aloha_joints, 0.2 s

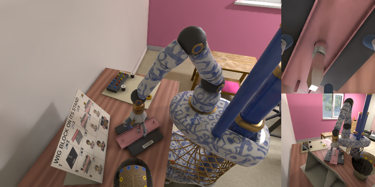R joints -60 33 -14 121 15 27 58, 321 288 55, 1 -1 -100, 92 -39 2, 118, tips 0 -67 146, 58 34 147, -57 34 147. Torso joints 516. Base. Camera 51 697 823, 37 -59 -71, -84 -55 2
[-1.046, 0.581, -0.236, 2.117, 0.255, 0.464, 1.015, 0.83, 0.000, -0.067, 0.146, 0.058, 0.034, 0.147, -0.057, 0.034, 0.147, 0.516, 0.000, 0.000, 0.000]

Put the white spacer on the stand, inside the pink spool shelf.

[-1.061, 0.542, -0.254, 2.116, 0.240, 0.505, 1.028, 0.69, 0.000, -0.056, 0.146, 0.048, 0.028, 0.147, -0.049, 0.028, 0.147, 0.516, 0.000, 0.000, 0.000]
